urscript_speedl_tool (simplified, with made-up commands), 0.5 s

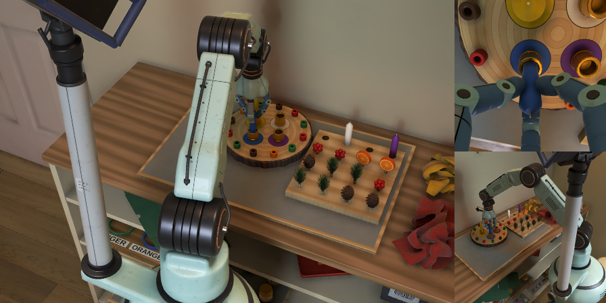R 28 1132 1376, 0 100 1, 79 1 -62, 12, tips 0 -14 145, 13 7 145, -12 8 145. Base. Camera 1258, -3 68 73, 100 4 0

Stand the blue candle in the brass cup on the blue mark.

speedl(in_tool([-0.001, 0.000, 0.025, 0.00, 0.00, 0.00]), a=5)
rq_move(211)
set_thumb([0.000, 0.000, 0.000])
set_index([-0.002, 0.002, -0.003])
set_middle([0.000, 0.000, 0.000])
set_base([0.000, 0.000, 0.000])
